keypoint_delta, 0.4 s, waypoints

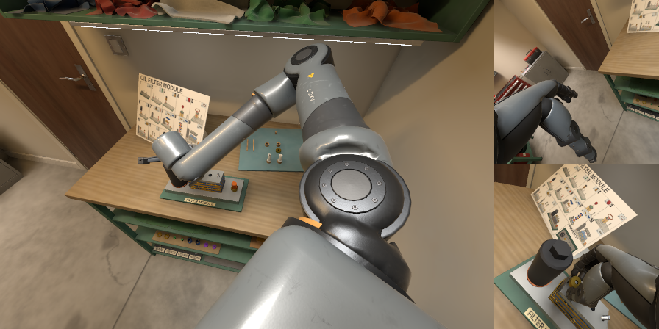R -198 502 430, 1 100 0, -3 0 100, 23, tips 17 26 123, 25 66 124, 6 67 125, -13 40 59. L -547 366 47, 0 100 0, 74 0 -67, 96, tips 17 13 122, 29 -106 123, 6 -107 125, -18 -107 121. Base. Head -48 48. Camera 621, 0 74 67, 100 0 0

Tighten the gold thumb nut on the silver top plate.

R500499498517500500481500502t500500500i500501500m500500500r500500502 L500500500 B500500500
